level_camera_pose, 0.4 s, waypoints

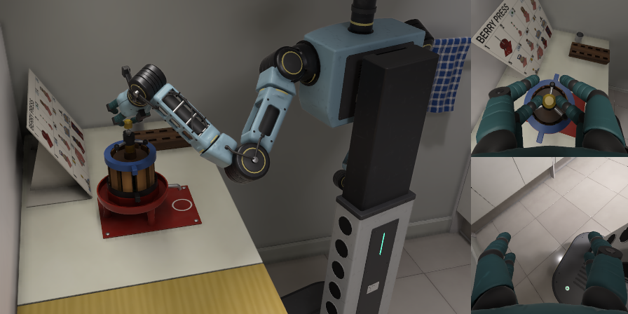R 557 1254 1616, 67 72 -19, -41 13 -90, 112, tips 19 -66 131, 19 66 131, -19 66 131, -19 -66 131. L -270 719 1377, -37 71 60, 85 0 52, 29, tips 19 23 131, 19 -23 131, -19 -17 131, -19 16 131. Base. Camera 1857, 2 52 85, 100 -3 0
R639814654567572481459513410112t500500500i500500500m500500500r500500500 L432680594463571560585500552029t500500500i500500500m500500500r500500500 B500500500

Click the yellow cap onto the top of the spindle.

R639814654567572480459513410112 L433682594463571560585500553029m500516494r500484494 B500500499
